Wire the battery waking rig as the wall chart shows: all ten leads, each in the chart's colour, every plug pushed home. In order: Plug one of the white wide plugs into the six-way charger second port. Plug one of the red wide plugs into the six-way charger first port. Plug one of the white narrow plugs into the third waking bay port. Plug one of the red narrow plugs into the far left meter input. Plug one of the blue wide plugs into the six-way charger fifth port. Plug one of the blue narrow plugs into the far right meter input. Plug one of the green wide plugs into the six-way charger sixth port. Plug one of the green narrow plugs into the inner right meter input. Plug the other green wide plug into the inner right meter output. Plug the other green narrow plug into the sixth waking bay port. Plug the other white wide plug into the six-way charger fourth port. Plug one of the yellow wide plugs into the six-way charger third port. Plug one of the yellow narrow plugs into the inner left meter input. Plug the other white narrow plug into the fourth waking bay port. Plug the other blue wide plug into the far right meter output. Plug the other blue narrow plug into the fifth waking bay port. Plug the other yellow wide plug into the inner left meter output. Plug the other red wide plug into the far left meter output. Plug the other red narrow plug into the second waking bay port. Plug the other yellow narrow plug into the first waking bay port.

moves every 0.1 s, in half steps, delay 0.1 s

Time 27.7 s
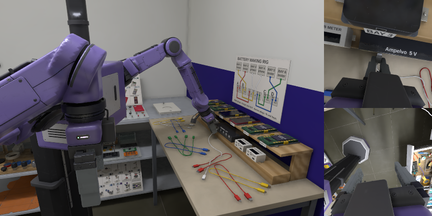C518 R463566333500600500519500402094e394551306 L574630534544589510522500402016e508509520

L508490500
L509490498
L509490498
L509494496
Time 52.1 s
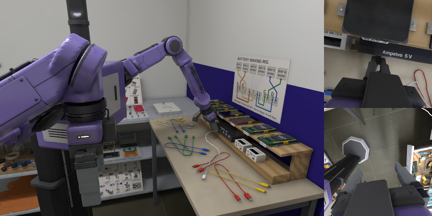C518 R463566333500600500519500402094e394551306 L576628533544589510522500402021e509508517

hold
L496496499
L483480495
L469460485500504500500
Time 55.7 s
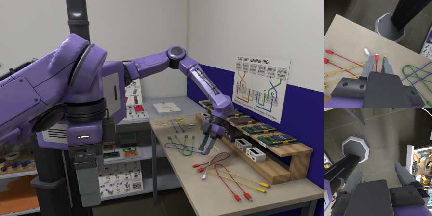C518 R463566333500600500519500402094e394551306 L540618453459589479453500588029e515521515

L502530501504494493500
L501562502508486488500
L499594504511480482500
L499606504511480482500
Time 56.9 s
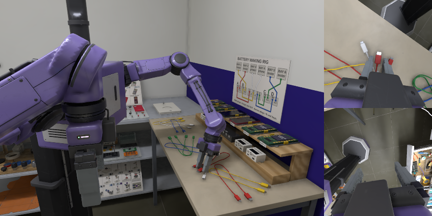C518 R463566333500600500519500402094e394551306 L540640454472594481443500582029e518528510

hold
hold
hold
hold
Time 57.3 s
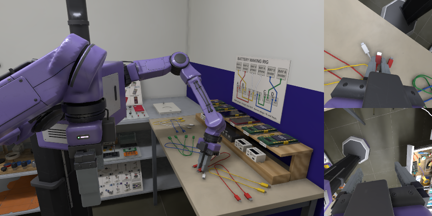C518 R463566333500600500519500402094e394551306 L540640454472594481443500582016e518528510

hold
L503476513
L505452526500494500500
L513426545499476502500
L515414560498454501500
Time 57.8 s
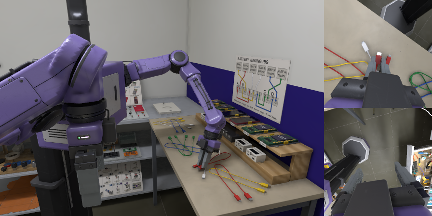C518 R463566333500600500519500402094e394551306 L541636456473594480441500581016e517526511

L517418573497434503500e446446593
L520430580497422503500
L521448584496416505500
L522464587497414503500
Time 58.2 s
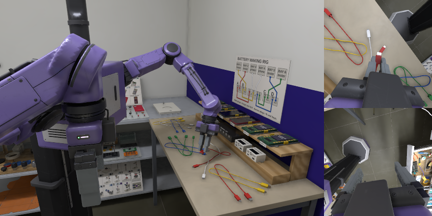C518 R463566333500600500519500402094e394551306 L543623468481594470416501555016e509517525

L520476586495414503500
L521484584496414501500
L519490582496412501500
L519496582496412501500
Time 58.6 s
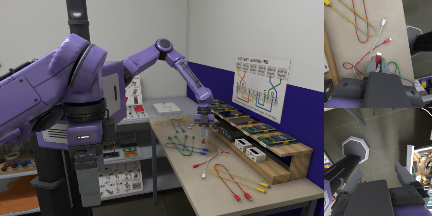C518 R463566333500600500519500402094e394551306 L547619482497592462400500509016e499512537

L520498580496412499500
L520500580496412499500
L520498580498412499500
L520498580498412499500
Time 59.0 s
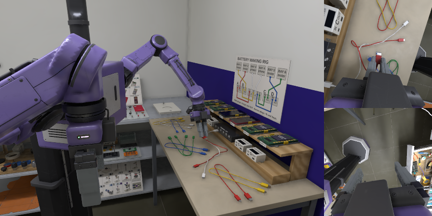C518 R463566333500600500519500402094e394551306 L550618495516591463408500460016e491507541

L521498582499412498500
L521500582497412497500
L523498585497412495500
L522500587499412496500
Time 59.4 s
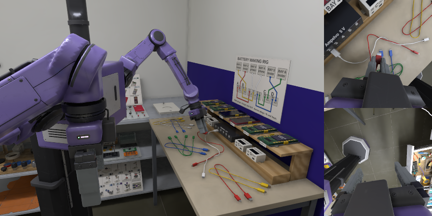C518 R463566333500600500519500402094e394551306 L553618508533591474439499421016e489500538

L523500591501412496500
L526504594501414496500
L535508601501416496500
L543516601501420496500
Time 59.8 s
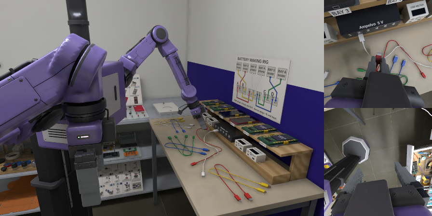C518 R463566333500600500519500402094e394551306 L557618523544590493484500401016e492496531

L552530593501436496500
L556542575501454496500
L555544550501474498500
L546542529
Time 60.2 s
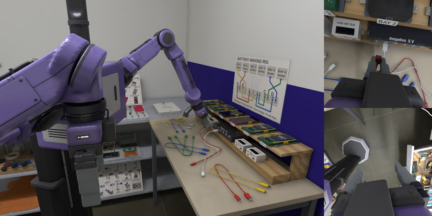C518 R463566333500600500519500402094e394551306 L565623537545589509519500402016e500500525

L530528512
hold
hold
hold
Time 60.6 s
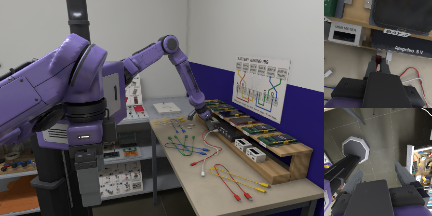C518 R463566333500600500519500402094e394551306 L570628540545589510522500402016e505506524

hold
hold
L504500501
L508500502
L514500504
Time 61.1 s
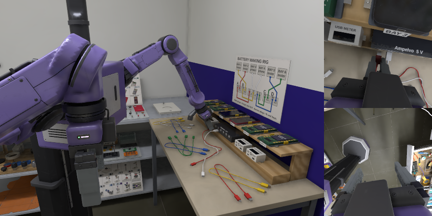C518 R463566333500600500519500402094e394551306 L570628540545589510522500402016e505506524

L515500504
L518500503
L520498503
hold
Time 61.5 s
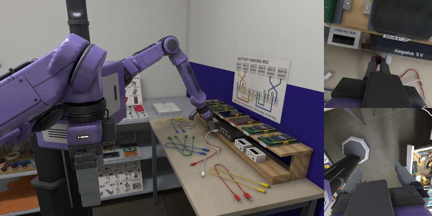C518 R463566333500600500519500402094e394551306 L572628540544589510522500402016e505507524

hold
hold
hold
L518498503
L522498504
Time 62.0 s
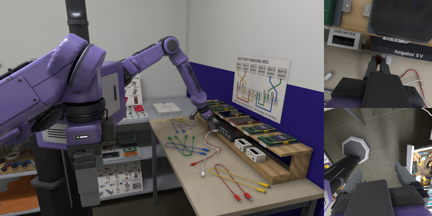C518 R463566333500600500519500402094e394551306 L573628541544590510522500402016e506508523

L526500505
L529500506
hold
hold
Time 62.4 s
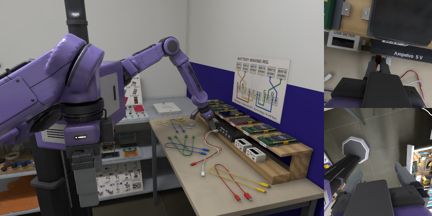C518 R462566333500600500519500402094e394551306 L574628541543590510522500402016e506509523

hold
L510500503
L500500500
L496500499
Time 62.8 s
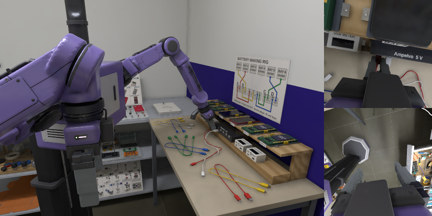C518 R462566333500600500519500402094e394551306 L574628541543590510522500402016e507509523

hold
hold
hold
hold
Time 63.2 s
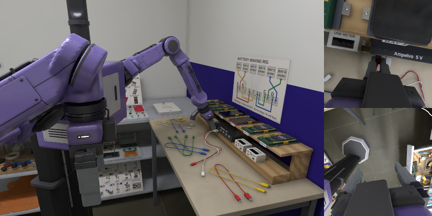C518 R463566333500600500519500402094e394551306 L574628541545589510522500402016e506508523

hold
L499498498500500500510
L499498498500500500504
hold
hold
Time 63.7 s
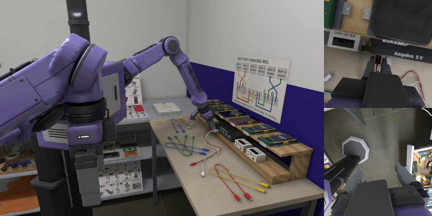C518 R463566333500600500519500402094e394551306 L574628541545589510522500402020e506508523

L492492498
L480476497
L465454493
L449434488
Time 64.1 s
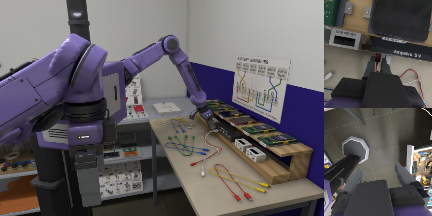C518 R463566333500600500519500402094e394551306 L572626540545589510522500402020e505507523

L442426486500500500505
L439428488
L453444491
L472468497
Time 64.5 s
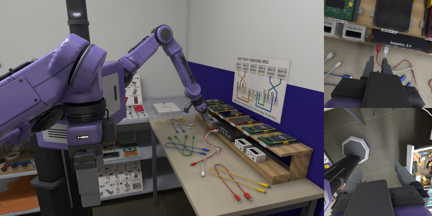C518 R463566333500600500519500402094e394551306 L563614538545589510522500402025e497495522

L488486499
hold
L500500500
hold
